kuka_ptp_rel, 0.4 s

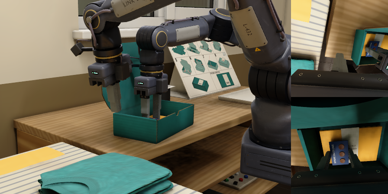R joints -28 80 53 62 -65 84 75, 407 230 48, 0 0 -100, 10 -100 0, 49. L joints 79 27 68 98 -34 71 2, 393 398 112, 2 -21 -98, 9 -97 21, 0. Torso joints 444. Base. Camera -221 1086 326, 59 -78 -20, -80 -60 1

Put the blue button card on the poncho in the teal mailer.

R: PTP_REL {A1 0.12, A2 0.72, A3 -0.74, A4 0.24, A5 -0.23, A6 -0.98, A7 0.07}
R: GRIP(61.1)
L: GRIP(0.4)
